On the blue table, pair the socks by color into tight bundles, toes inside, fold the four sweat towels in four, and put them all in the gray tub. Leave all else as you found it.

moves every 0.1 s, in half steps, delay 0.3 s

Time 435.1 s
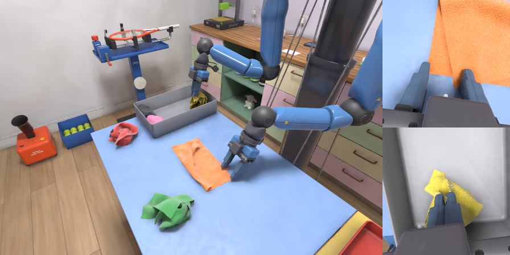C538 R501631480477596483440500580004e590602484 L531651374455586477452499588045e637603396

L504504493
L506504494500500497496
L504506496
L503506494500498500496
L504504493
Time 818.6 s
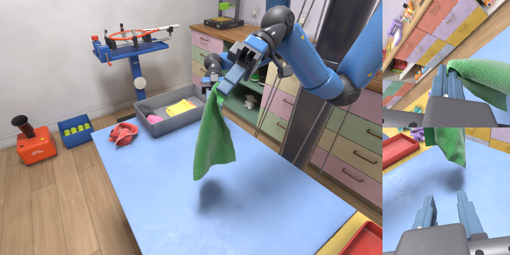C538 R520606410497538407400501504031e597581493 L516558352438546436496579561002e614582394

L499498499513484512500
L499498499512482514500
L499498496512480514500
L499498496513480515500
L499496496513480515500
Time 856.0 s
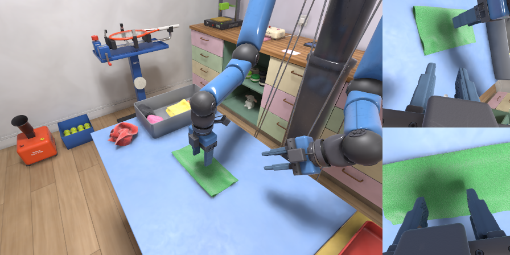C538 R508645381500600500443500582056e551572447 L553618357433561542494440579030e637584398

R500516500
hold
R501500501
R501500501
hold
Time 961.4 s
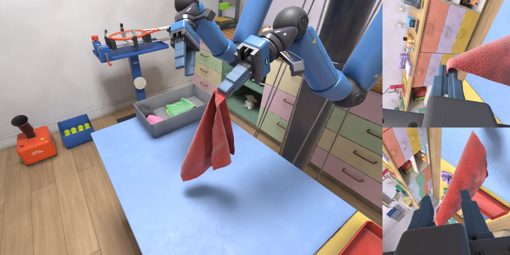C538 R496563395496563422540572557040e549579470 L517559354429547448533588535002e620583393

R508520524498482526500
R509524522496480527500
R509526522496480527500
R507528521498480528500
R509528520498480528500
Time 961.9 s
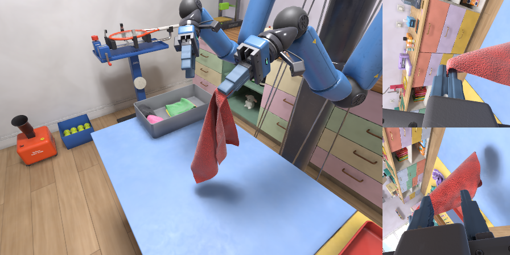C538 R498568401495560420512580559040e557582476 L517559354429547448533588535002e620583393

R510530518498480528500
R510530515498478528500
R512528514498478528500
R512526514496480527497
R512524511496482527500
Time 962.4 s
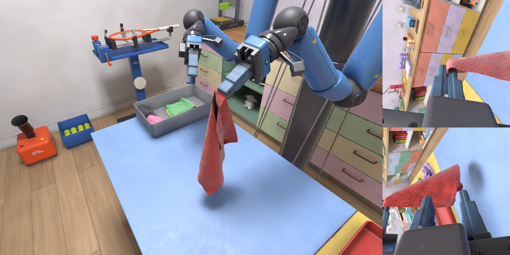C538 R500576406496556417478580556037e567584482 L517559354429547448533588535002e620583393

R511524508498482528500
R513524507498484528500
R516524507496484530500
R514524505496484530500
R516524504496484530497
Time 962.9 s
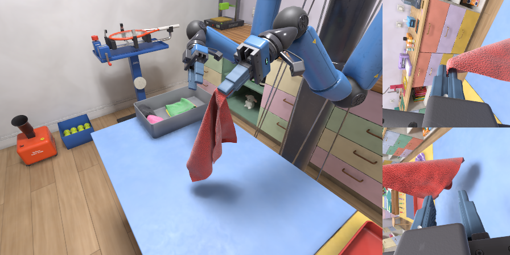C538 R504583409496552415448572547034e575584485 L517559354429547448533588535002e620583393

R517524503496484533497
R517524500496484533500
R518526498496484533500
R518526498496484533500
R517524500495484531500
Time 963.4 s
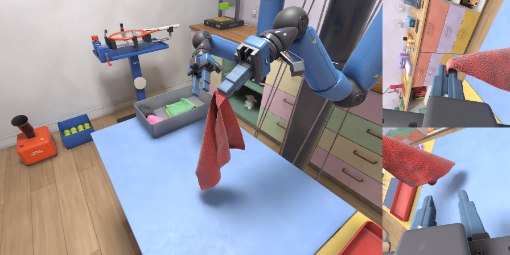C538 R508590410494548412423553534031e584584488 L517559354429547448533588535002e620583393

R518524498496484530500
R518524498498486528500
R517522497496486527500
R516520498496486527500
R514518497498488526497
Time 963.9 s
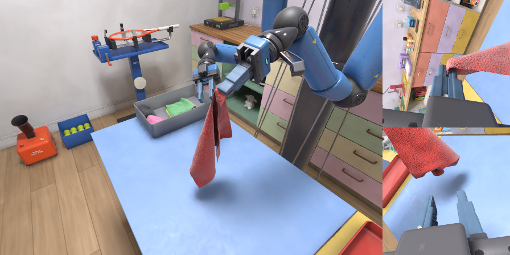C538 R513597410494543410406529519031e591583491 L517559354429547448533588535002e620583393

R514518497498488523500
R513516498498490520500
R508514500497492517500
R508512500499492513500
R504506499499496507500
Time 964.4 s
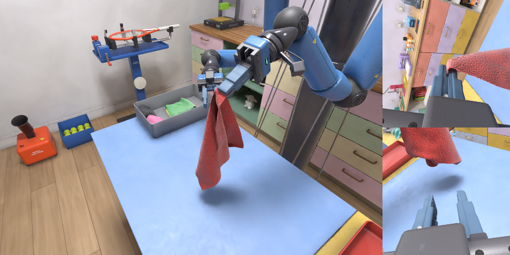C538 R517603409496538408400505507028e594582493 L517559354429547448533588535002e620583393

hold
hold
hold
hold
hold
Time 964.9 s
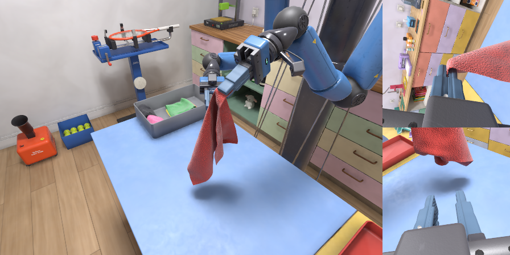C538 R518604409497537407400500504028e594582493 L517559354429547448533588535002e620583393

hold
hold
hold
hold
hold
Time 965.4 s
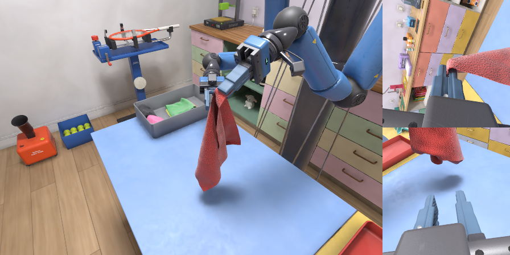C538 R518604409496537407400500504028e594582493 L517559354429547448533588535002e620583393

hold
hold
hold
hold
hold
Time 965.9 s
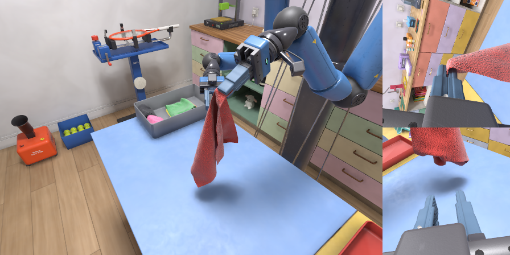C538 R518604409496537407400500504028e594582493 L517559354429547448533588535002e620583393

hold
hold
hold
hold
hold
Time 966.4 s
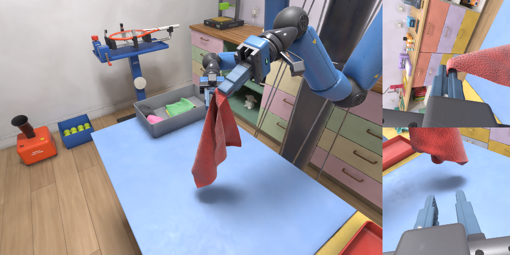C538 R518604409496537407400500504028e594582493 L517559354429547448533588535002e620583393

hold
hold
hold
hold
hold
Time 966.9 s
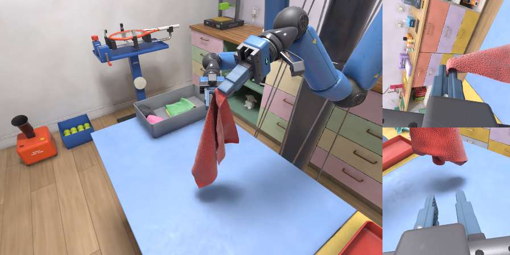C538 R518604409496537407400500504028e594582493 L517559354429547448533588535002e620583393

hold
hold
hold
hold
hold
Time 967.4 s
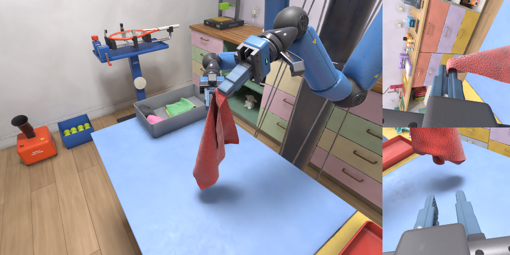C538 R518604409496537407400500504028e594582493 L517559354429547448533588535002e620583393

hold
hold
hold
hold
hold
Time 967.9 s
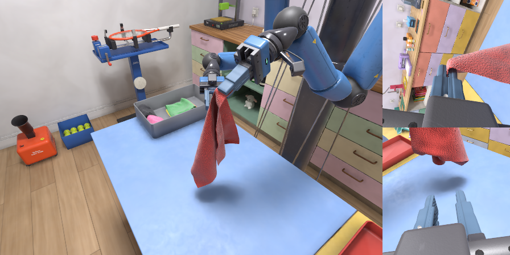C538 R518604409496537407400500504028e594582493 L517559354429547448533588535002e620583393

hold
hold
hold
hold
hold
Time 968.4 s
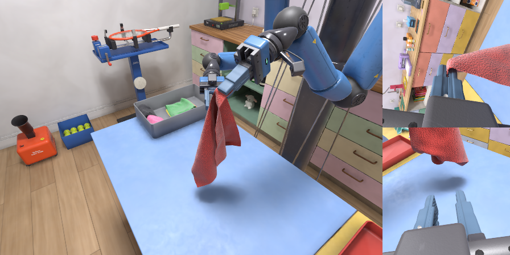C538 R518604409496537407400500504028e594582493 L517559354429547448533588535002e620583393

hold
hold
hold
hold
hold
hold
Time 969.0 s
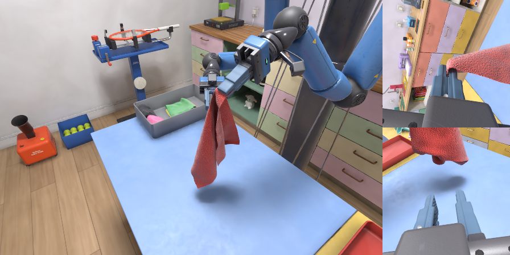C538 R518604409496537407400500504028e594582493 L517559354429547448533588535002e620583393

hold
hold
hold
hold
hold
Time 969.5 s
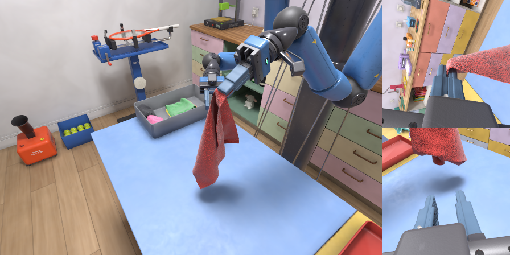C538 R518604409496537407400500504028e594582493 L517559354429547448533588535002e620583393

R499498501 L497498500500496503500
R497498500501500501500 L494498500503490506500
R494498500 L496496501503488506500
R493498499 L496496501503486506500
R493498499500502500500 L494496500506484506500
R494500500 L493496502507484507500
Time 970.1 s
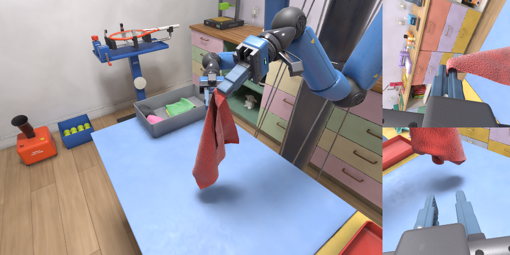C538 R517604409496538408400500504028e594582493 L517559354431546445528588538002e618583394

R494498500 L493496502507482507500
R493498499 L494496500506482508500
R491498497501502499500 L493496502506482508500
R493498499 L493496502506480508500
R493498499 L493496502507478507500
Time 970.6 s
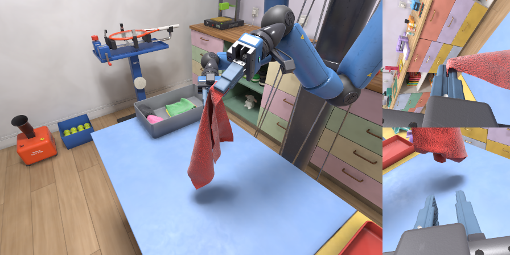C538 R516604408495538408400500505028e592582492 L515558354437546437517587547002e614582395

R493498499501502501500 L493496502509478508500
R491498497 L492494500507480510500
R493498499 L492494500507480510500
R492498500 L493496502509478508500
R492498500501502499500 L493496502509478508500
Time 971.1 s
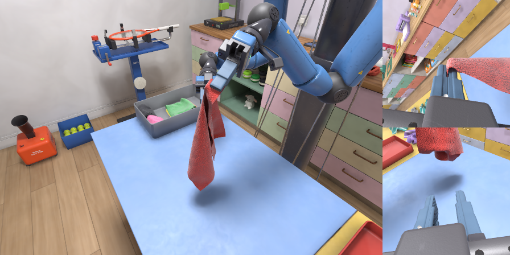C538 R513603408494539408400500506028e591583492 L513557354447545428498584554002e606579396

R491498497 L493496502507478507500
R491496497500502500500 L492494500506478508500
R492496500 L492494500507480510500
R492498500 L493496502509480508500
R493498499501502501500 L493496502509480508500
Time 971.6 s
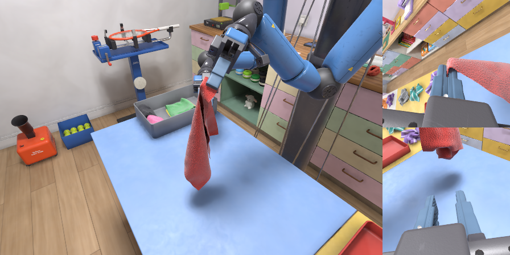C538 R511603407493540408400500508028e589583491 L510556355460547421479579558002e598576398

R493498499 L493496502506480508500
R493498499 L493496502506480508500
R493498499 L493494502507482507500
R493498499501502499500 L493496502507482507500
R493498499 L494496500507482507500
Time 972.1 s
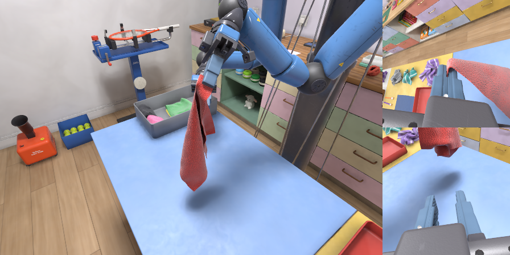C538 R508602407492540409400499509028e588583490 L508555355471550418462573557002e590572399

R494498497 L494496500504484507500
R496498499 L496496501504486507500
R494498500 L496496501506486506500
R494498500500502500500 L496498501504488504500
L497498500
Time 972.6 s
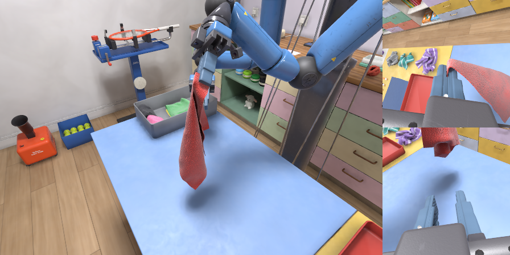C538 R507602407491541409400500510028e586584490 L506554355481553417448566554002e583568399

hold
hold
hold
hold
R507492484500506500500
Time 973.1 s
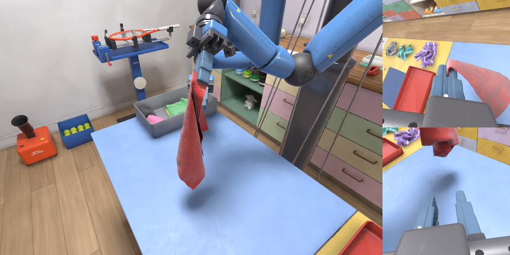C538 R506602407490541409401500511028e586584489 L506553355485554417445565552002e581566399

R513486466500512500500
R518482456499516501500
R519478452499520501500
R520476450497522500500
R520474447497520500500
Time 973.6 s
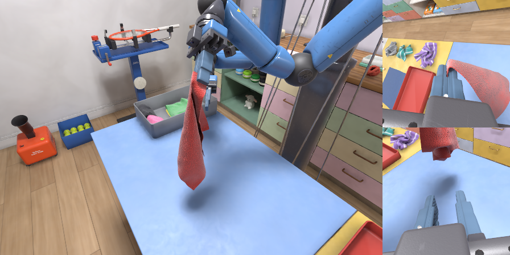C538 R508599400483541410402500518028e587583492 L506553355485554417445565552002e581566399

R520476447499520501500
R519478452499520501500
R518478456496518501500
R513482463497514500500
R508490480499508499500
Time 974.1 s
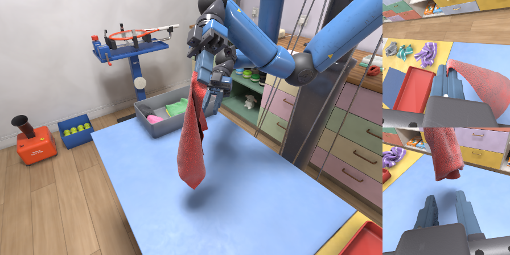C538 R514592385464539415408499539028e585583497 L506553355485554417445565552002e581566399

hold
hold
hold
R500500500
hold
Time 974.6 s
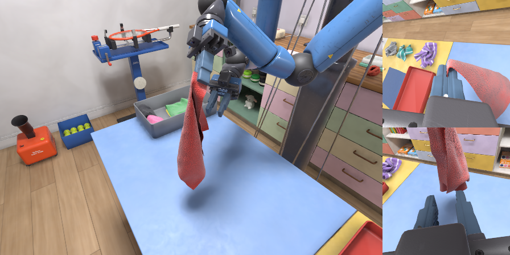C538 R516591381459538417410500544028e582583496 L506553355485554417445565553002e581566399

R500500497499502501500
R496502493497506500500
R493506490494508497500
R490506487491510497500
R491508486490512496503
R490508485490512496500
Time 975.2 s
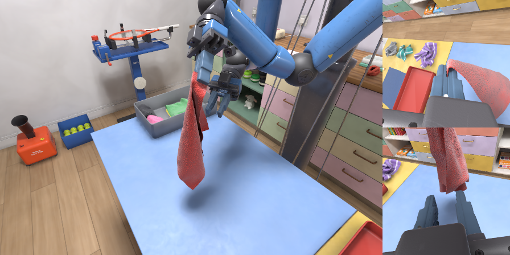C538 R515591380457536417411501546028e582584495 L506553355485554417445565552002e581566399

R490508485491512497500
R491506486491512497500
R491506486491510497500
R493506487491508497500
R494504492494506497500
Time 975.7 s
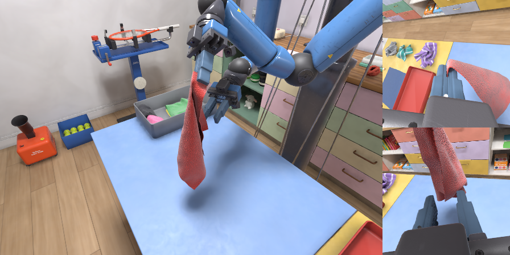C538 R512593376449531420417508556031e579584493 L506553355485554417445565553002e581566399

hold
R500500500500502500500
hold
hold
hold
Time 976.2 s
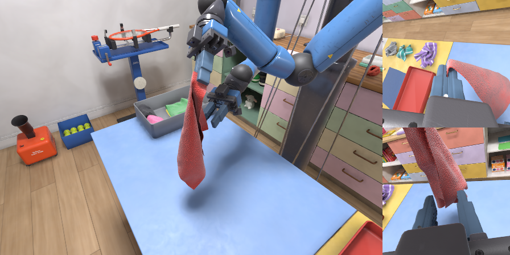C538 R511594373445528421421513560031e578584491 L506553355485554417445565553002e581566399

R496502493
R491504486
R490504485
R488506483500500500497
R488504483
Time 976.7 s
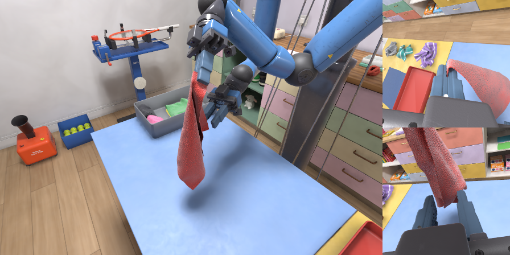C538 R510595372445528421421513560031e577584489 L506553355485554417445565552002e581566399

R490504487
R494502494
hold
hold
hold
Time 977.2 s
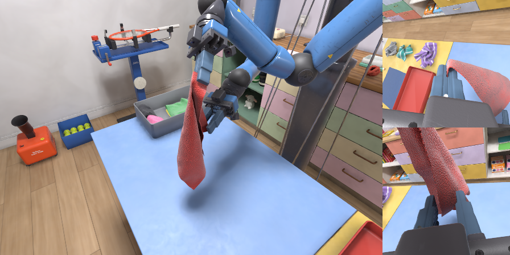C538 R507596368445527421421513560028e576584486 L506553355485554417445565553002e581566399

hold
R501500499499500499472
hold
hold
hold
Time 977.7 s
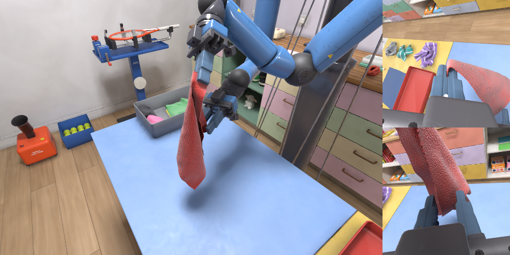C538 R507596368445527421421513560028e576584486 L506553355485554417445565552002e581566399

hold
hold
hold
hold
hold
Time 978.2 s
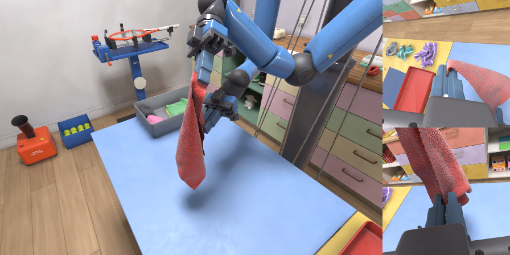C538 R507596368445527421421514560002e576584485 L506553355485554417445565552002e581566399

hold
hold
hold
hold
hold
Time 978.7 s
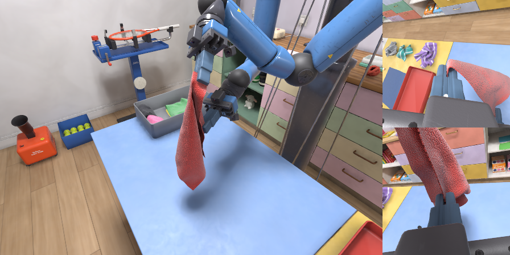C538 R507596368445527421421514560002e576584485 L506553355485554417445565552002e581566399

hold
R497498506506496503500 L504502501499504499500
R495498511510494507500 L507504501499512496500
R495496514513492510500 L508506500498518493500
R495494517516492510500 L511504497497518492500
R493494519517490511500 L511506497496520490500
R492496520519490512500 L510508498496524490500
R491496521520490514500 L511510500496526487500
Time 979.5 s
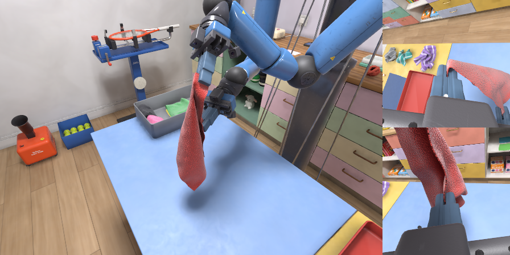C538 R506596371447531421418505557002e576584487 L507554355478554418453567557002e586569399

R491496521520488514500 L514510500496524487500
R491496524522488515500 L513510501496524487500
R491494524522490515500 L510510501497526489500
R492494523520490514500 L511510503496524490500
R491494524520488514500 L513510504496524490500
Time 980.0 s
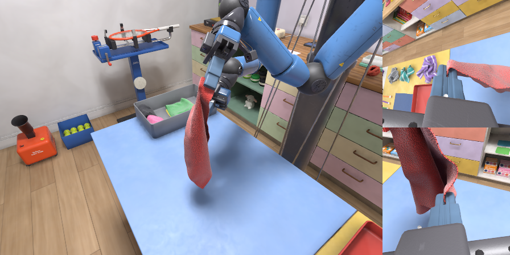C538 R503594377451540422413482545002e577584487 L511557355465553423477575562002e595574398

R492492523520490514500 L511510505496522490500
R493492524519492515500 L511508505496520490500
R493492524520490517500 L511510505496520490500
R495492526520490517500 L511512508494518492500
R496488527519492518500 L513512510494518492500
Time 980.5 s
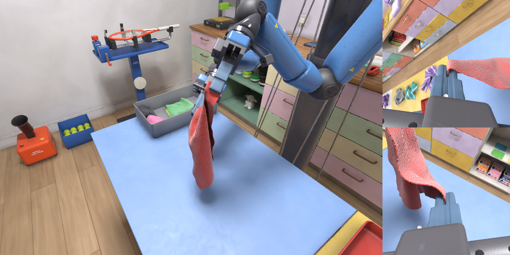C538 R501593383453547426412465533002e577584488 L514560356455554429496578562002e603578396

R499488527519492518500 L513512510494520492500
R499486527519492518500 L514512508494520492500
R498486528519492518500 L516512510494518492500
R499486530520490519500 L517512511494518492500
R501486531522490518500 L516512512494516492500
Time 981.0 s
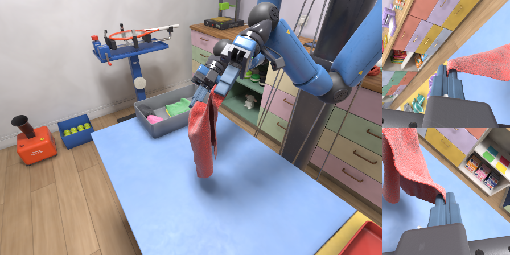C538 R500590391450553431419444515002e579584489 L517564359446555436516581556002e612581396

R501484531520492517500 L516514512496516490500
R499484530519492518500 L517512511496516493500
R501484528519492518500 L517514511496514493500
R502484527517492517500 L517514511496514493500
R501484528517492517500 L519514512497514494500
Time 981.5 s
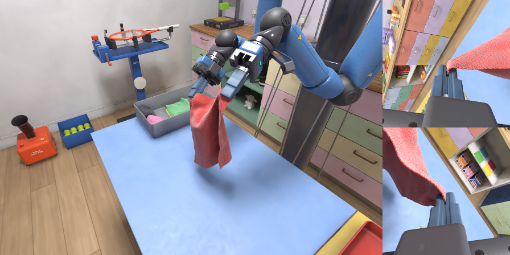C538 R500586400447557437429429496002e581584491 L522567362440556443531582549002e620583396

R502482530519492515500 L519514512497512494500
R503480531519492515500 L519516515496512496500
R503480531520492517500 L520518519496512496500
R505480530520492517500 L522516521497510494500
R505480527516492515500 L519514518497510494500
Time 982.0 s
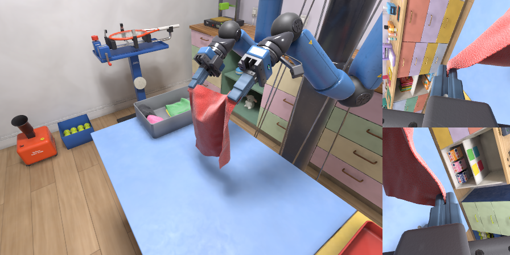C538 R500581407443558442441422480002e583584493 L526571365437558448540581542002e629584396

R503482523513494512500 L516514515497508497500
R502486518511496508500 L513512512499506499500
R502492510507498504500
R500498503 L501502501
L500500500499500499500
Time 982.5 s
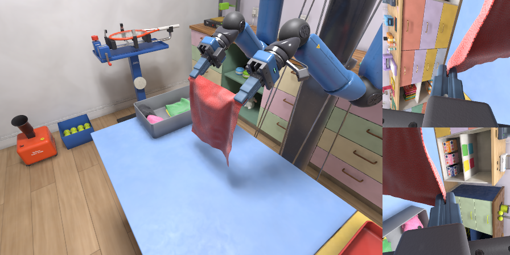C538 R501576415438559448454419464002e584583495 L532575370435559452546581536002e638584396

hold
hold
hold
hold
hold
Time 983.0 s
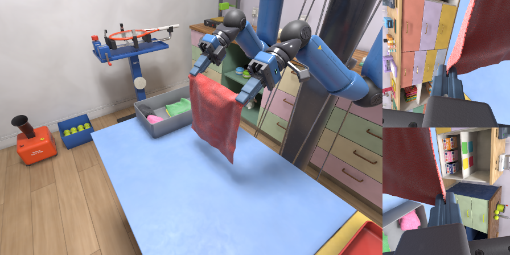C538 R501576415438559448455419462002e584583495 L532576370435559452547581535002e638584396

hold
hold
hold
hold
R509506505503498497500 L509506505504500496500
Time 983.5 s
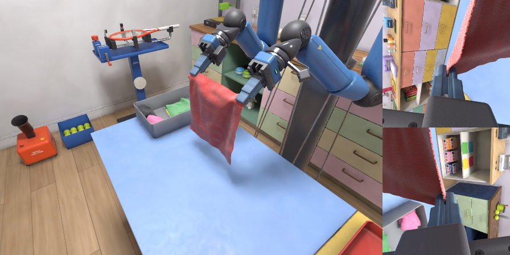C538 R501576415438559448455419462002e584583495 L532576370435559452547581535002e638584396

R517514514508498491500 L519514510507502490500
R524520518511500488500 L526520514510502484500
R526522519512500487500 L529522516511500483500
R527524521512500484500 L529524516511500483500
R529528519514500483500 L527528518511500483500
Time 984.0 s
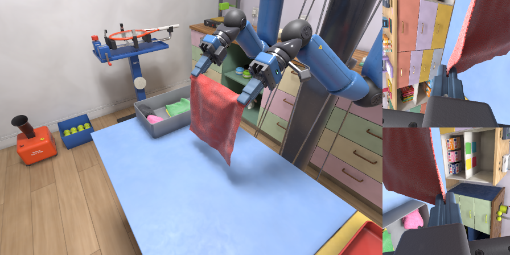C538 R504578417441564450452423459002e585583496 L535578372437564455552577537002e638584396

R529532519514500483500 L527530518514500483500
R526534519514500486500 L527534518514500483500
R524538518510500490500 L526538516508500489500
R520540514506500494500 L520540514504500493500
R504534501503500497500 L504534501
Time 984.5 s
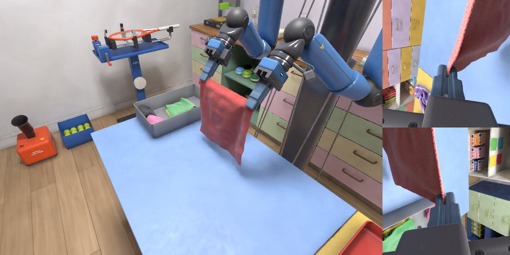C538 R512586423451577459441436450002e586583497 L543586377449578463563563546002e639584396

R486526489 L486526489
R468516478 L470518479
R458510474 L458510474501500499500
R457506473503500497500 L456506471503500497500
R460504472504500496500 L460504472503500497500
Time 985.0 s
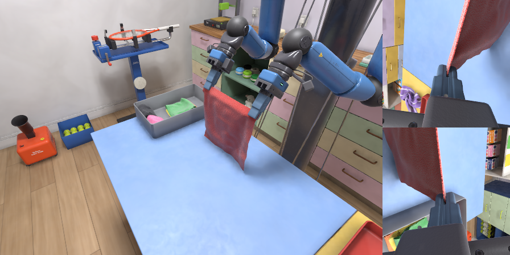C538 R511595422454581462439441448002e587583497 L543595377453581466566559547002e641584396

R463502475503500494500 L463502475501500496500
R466502478503500494500 L467502479503500494500
R473502482504500496500 L473500482504500496500
R478500485504500496500 L478500485504500496500
R489500492 L487500490
